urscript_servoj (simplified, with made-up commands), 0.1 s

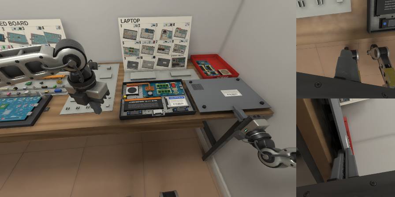R joints 70 80 -137 103 -74 -70 69, 419 -437 24, 100 -1 0, 0 0 100, 2. L joints 88 43 -89 111 -92 90 -131, 406 148 103, 0 0 -100, -34 -94 0, 0. Torso joints 366. Base. Head -6 46. Camera 120 -8 441, 69 -7 -72, -10 -100 0
right: servoj([1.2247, 1.3901, -2.3880, 1.7930, -1.2898, -1.2281, 1.2013])
right: rq_move(249)
left: servoj([1.5361, 0.7428, -1.5565, 1.9422, -1.6009, 1.5723, -2.2863])
left: rq_move(255)
set_torso([0.366])
set_base([0.000, 0.000, 0.0000])
set_head([-0.0984, 0.7990])

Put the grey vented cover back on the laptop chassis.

right: servoj([1.1451, 1.4642, -2.2373, 1.8536, -1.3161, -1.1548, 1.1647])
right: rq_move(255)
left: servoj([1.5351, 0.7438, -1.5570, 1.9430, -1.6021, 1.5711, -2.2864])
left: rq_move(254)
set_head([-0.0967, 0.7980])
